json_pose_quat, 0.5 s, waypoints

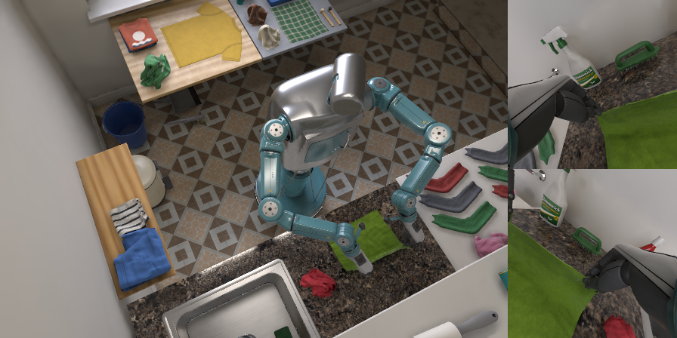R 648 -121 1008, 11 18 -98, 99 10 13, 0, tips 12 43 124, 21 46 124, 4 49 126. L 643 92 1010, 19 -12 -97, -92 -35 -14, 0, tips 13 -50 122, 21 -43 123, 4 -51 126. Base. Camera 673 -656 2539, -35 19 -92, 42 91 3
{"right": {"position": [0.648, -0.121, 1.008], "rotation": [0.019, -0.662, -0.741, -0.107], "gripper": 0.000, "thumb": [0.012, 0.043, 0.124], "index": [0.021, 0.046, 0.124], "middle": [0.004, 0.049, 0.126]}, "left": {"position": [0.643, 0.092, 1.010], "rotation": [0.007, -0.815, 0.569, -0.114], "gripper": 0.000, "thumb": [0.013, -0.050, 0.122], "index": [0.021, -0.043, 0.123], "middle": [0.004, -0.051, 0.126]}, "base": [0.000, 0.000, 0.000]}

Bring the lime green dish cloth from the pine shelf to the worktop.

{"right": {"position": [0.591, -0.124, 1.011], "rotation": [-0.073, -0.658, -0.719, -0.209], "thumb": [0.022, 0.088, 0.093], "index": [0.018, 0.018, 0.106], "middle": [0.006, 0.030, 0.114]}, "left": {"position": [0.586, 0.092, 1.014], "rotation": [0.100, -0.746, 0.627, -0.199], "thumb": [0.022, -0.088, 0.094], "index": [0.017, -0.017, 0.106], "middle": [0.005, -0.033, 0.115]}}
